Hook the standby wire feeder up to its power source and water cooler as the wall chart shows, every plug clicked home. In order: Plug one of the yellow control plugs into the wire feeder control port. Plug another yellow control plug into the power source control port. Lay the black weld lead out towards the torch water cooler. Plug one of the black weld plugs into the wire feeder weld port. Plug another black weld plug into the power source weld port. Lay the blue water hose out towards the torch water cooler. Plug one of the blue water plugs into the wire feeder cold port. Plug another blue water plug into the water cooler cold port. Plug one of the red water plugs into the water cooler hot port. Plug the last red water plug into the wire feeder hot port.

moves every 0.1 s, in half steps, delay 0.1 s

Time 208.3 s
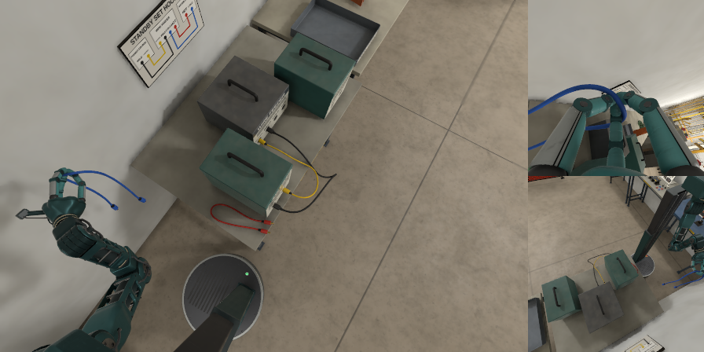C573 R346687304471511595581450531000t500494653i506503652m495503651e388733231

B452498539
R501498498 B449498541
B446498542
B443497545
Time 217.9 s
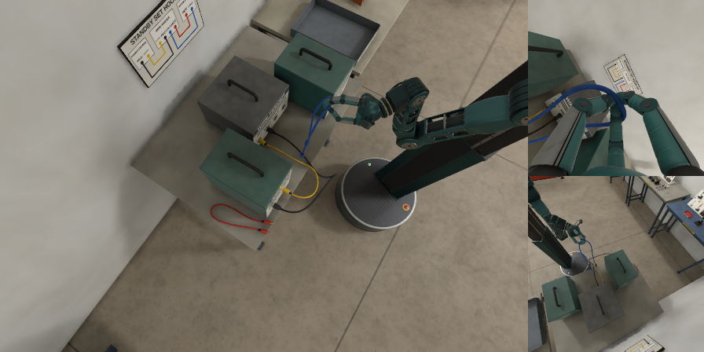C573 R544688369405514529519450585000t500494653i506503652m495503651e630730359

R483504584498510495500
R480504589498512495500
R479506593498512495500
R478504595498512495500
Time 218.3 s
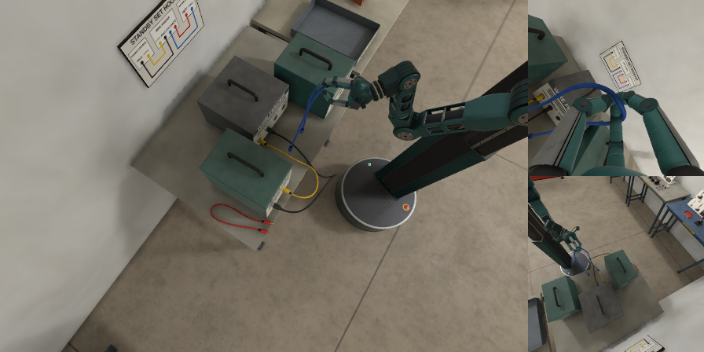C573 R540689387408518536523451584000t500494653i506503652m495503651e627727368

R480504596498512495500
R476504594498512495500
R473508591497512492500
R462512586497512492500
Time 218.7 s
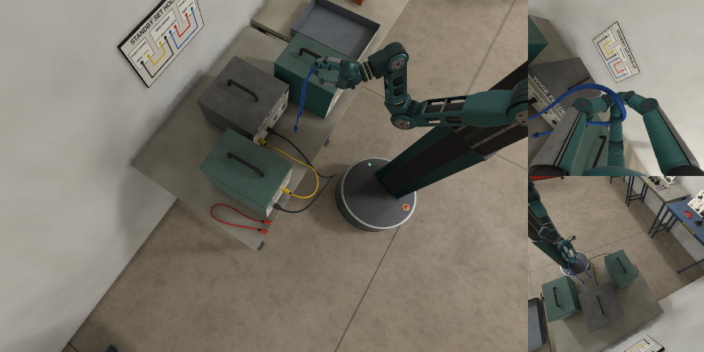C573 R535690407413523543528452583000t500494653i506503652m495503651e624721377

R454516580495510491500
R445520570496508490500
R440520560496508490500
R443520548495508491500
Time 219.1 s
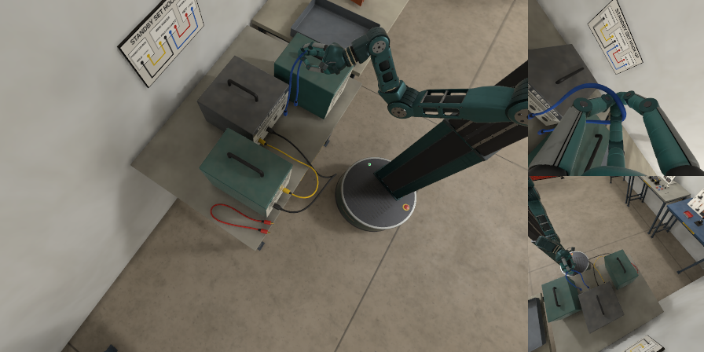C573 R524695423418531548530452583000t500494653i506503652m495503651e618712383

R449518539495506491500
R456516532495504491500
R463512526496504494500
R467510521498502495500
